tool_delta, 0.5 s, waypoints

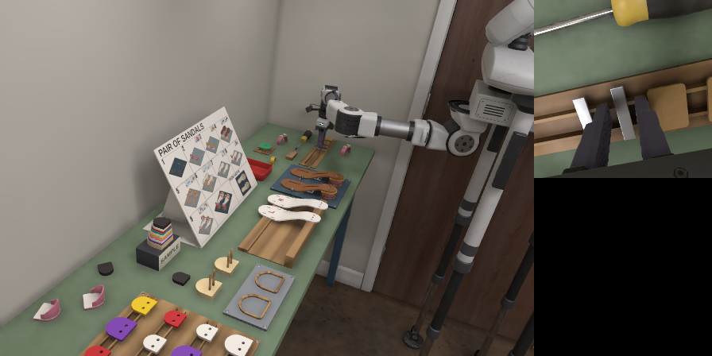R 316 735 1748, -1 100 -1, 38 1 92, 24. Base. Camera 761, 5 47 88, 99 -11 0

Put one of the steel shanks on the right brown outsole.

R500500502500500500485
